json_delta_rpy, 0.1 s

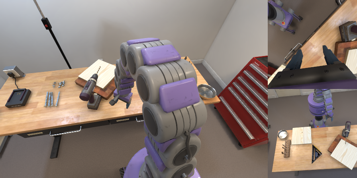R 457 36 1082, 10 9 -99, 71 69 14, 69. Base. Camera 45 115 1732, 59 -22 -78, -35 -94 0

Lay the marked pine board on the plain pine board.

{"arm": {"position": {"x": 2.5, "y": -24.3, "z": -3.8}, "rotation": {"roll": 1.2, "pitch": -1.5, "yaw": -3.3}}}
